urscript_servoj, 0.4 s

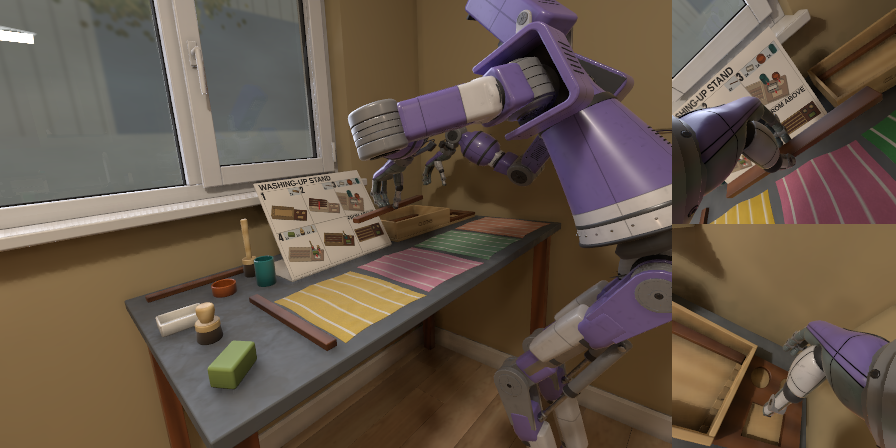R joints 62 31 -9 97 25 -91 18, 594 -310 173, -1 0 -100, 99 -16 -1, 88, tips 15 -5 125, 21 98 125, 4 99 125, -12 99 122. L joints 91 66 -76 140 41 -81 74, 424 187 170, -1 1 -100, -100 1 1, 19, tips 14 -28 125, 21 -62 125, 4 -63 126, -12 -60 121. Torso joints 420. Base. Camera -212 933 329, 75 -62 -21, -65 -76 -8
servoj([1.0812, 0.5417, -0.1528, 1.6944, 0.4361, -1.5953, 0.3200]) # right
rq_move(20) # right
set_thumb([0.015, -0.005, 0.125]) # right
set_index([0.021, 0.098, 0.125]) # right
set_middle([0.004, 0.099, 0.125]) # right
set_ring([-0.012, 0.099, 0.122]) # right
servoj([1.5917, 1.1590, -1.3182, 2.4463, 0.7211, -1.4143, 1.2838]) # left
rq_move(203) # left
set_thumb([0.014, -0.028, 0.125]) # left
set_index([0.021, -0.062, 0.125]) # left
set_middle([0.004, -0.063, 0.126]) # left
set_ring([-0.012, -0.060, 0.121]) # left
set_torso([0.420])
set_base([0.000, 0.000, 0.0000])

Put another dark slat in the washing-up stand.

servoj([1.0799, 0.5417, -0.1522, 1.6936, 0.4370, -1.5937, 0.3195]) # right
rq_move(21) # right
set_thumb([0.015, -0.004, 0.125]) # right
set_middle([0.004, 0.098, 0.125]) # right
set_ring([-0.012, 0.098, 0.121]) # right
servoj([1.6286, 0.8985, -1.3604, 2.3921, 0.6870, -1.5969, 1.3805]) # left
rq_move(243) # left
set_thumb([0.015, -0.041, 0.122]) # left
set_index([0.021, -0.055, 0.123]) # left
set_middle([0.005, -0.058, 0.124]) # left
set_ring([-0.012, -0.059, 0.121]) # left
